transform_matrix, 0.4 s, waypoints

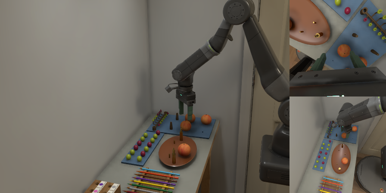R 525 -125 107, 0 1 -100, 69 -72 0, 72. Camera 183 1209 703, 36 -87 -34, -93 -37 -5
matrix: 0.723 0.691 0.001 0.525 0.691 -0.723 0.006 -0.125 0.005 -0.004 -1.000 0.107; gripper: 0.072

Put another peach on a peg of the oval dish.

matrix: 0.697 0.717 0.000 0.531 0.717 -0.697 -0.005 -0.155 -0.004 0.003 -1.000 0.084
